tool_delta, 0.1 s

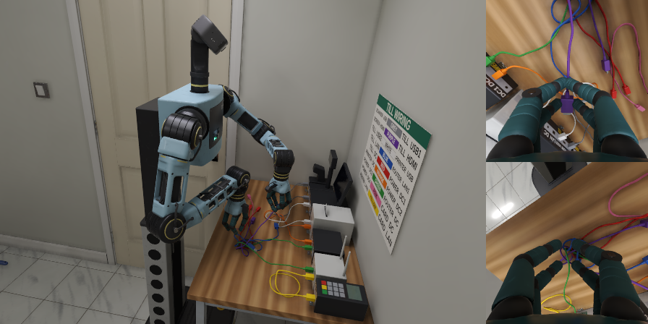R 11 710 947, 0 100 -1, 62 1 79, 13, tips 19 -15 131, 19 15 131, -19 15 131, -19 -15 131. L 183 673 1055, 0 100 0, -74 0 67, 0, tips 18 3 130, 19 -6 132, -19 -15 131, -19 15 131. Base. Camera 798, 2 41 91, 100 -6 0

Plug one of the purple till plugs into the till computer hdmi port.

R515524503499500511501t500500500i500500500m500500500r500499500 L500500500t500473481i500543462m500541469r500457469 B500500500
